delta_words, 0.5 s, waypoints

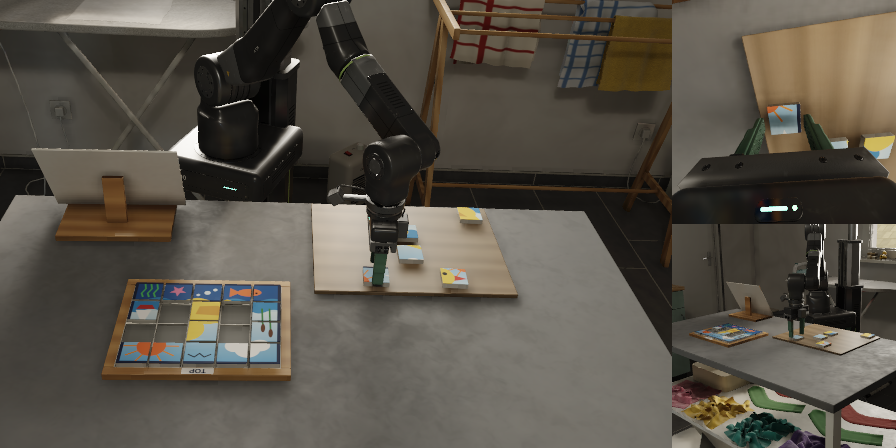R 129 825 1117, -1 100 0, 0 0 100, 55. Base. Camera 862, 4 55 84, 100 -6 0

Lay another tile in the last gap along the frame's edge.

R down 10 tipaway 0 close 12 B500500500
